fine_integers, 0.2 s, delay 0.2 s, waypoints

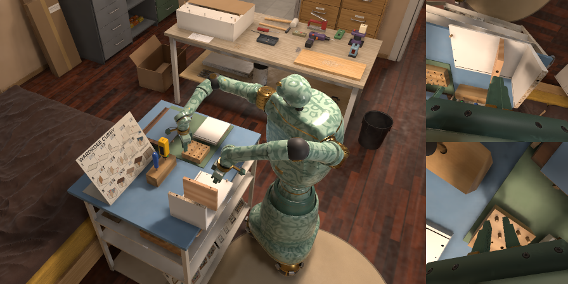R 483 -429 79, 0 0 -100, -19 -98 0, 23. L 539 -15 239, 16 -27 -95, 86 52 0, 0. Base. Camera 1156 936 1562, -39 -61 -69, -84 53 0
48253,-42914,7876,31272,-2983,16,2250,53935,-1522,23868,14016,24884,-2282,0,0,0,0

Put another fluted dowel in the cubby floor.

48191,-42638,5676,31314,-3016,79,2250,53867,-1453,23854,14097,24863,-2267,0,-20,3,0
